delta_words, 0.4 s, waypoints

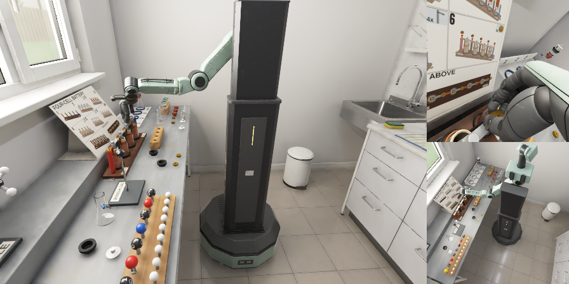R -500 464 1247, -3 100 4, -55 -5 84, 11, tips 27 44 147, 31 70 149, 7 78 149, -13 51 67. Base. Camera 627, 0 44 90, 100 -1 0

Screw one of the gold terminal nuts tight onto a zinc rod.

R right 4 away 2 cw 1 close 11t498522492i498490497m500483494r500499500 B500500500
